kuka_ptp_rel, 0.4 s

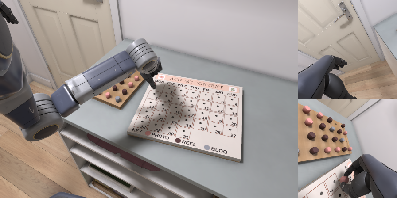R joints -27 26 69 91 5 -71 -75, 512 -346 833, 12 -27 -95, 92 38 1, 6, tips 15 31 124, 17 59 125, 7 45 62, -10 42 56, -22 42 51. L joints 4 31 -2 108 2 -103 -1, 514 207 1006, 0 0 -100, -100 0 0, 96, tips 15 12 123, 21 -106 124, 4 -106 125, -13 -107 122, -28 -104 102. Torso joints 619. Base. Camera -80 -486 1353, 69 18 -70, 23 -97 -3

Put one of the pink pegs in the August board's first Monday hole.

R: PTP_REL {A1 0.27, A2 -0.05, A3 0.03, A4 -0.03, A5 0.18, A6 -0.09, A7 -0.28}
R: GRIP(0.0)
